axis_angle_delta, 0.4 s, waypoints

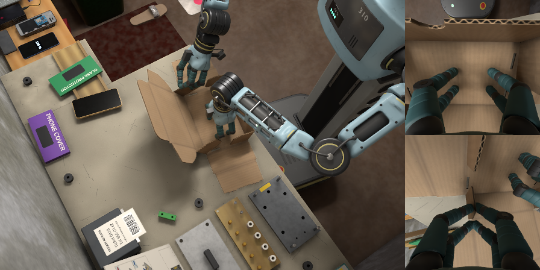R 525 -94 75, 45 25 -86, -11 97 22, 0, tips 18 -4 129, 19 8 131, -19 5 130, -19 -4 130. L 465 42 17, 0 0 -100, 0 100 0, 50, tips 19 33 131, 19 -33 131, -19 -33 131, -19 33 131. Base. Camera 745 471 1114, -18 -35 -92, -93 35 5

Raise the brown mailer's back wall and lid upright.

right position: -1.9 0.0 -1.1; rotation: 0.08 -0.99 0.08 7.1; thumb: 0.1 2.3 -1.5; index: -0.1 -4.1 -3.6; middle: 0.0 -3.8 -3.3; ring: 0.0 3.9 -3.4
left position: 0.1 0.2 -1.4; rotation: 0.59 0.29 0.75 0.3; gripper: 5.3; thumb: 0.0 0.1 0.1; index: 0.0 -0.3 0.1; middle: 0.0 0.2 0.0; ring: 0.0 -0.2 0.0
base: 0.0 0.0 0.0
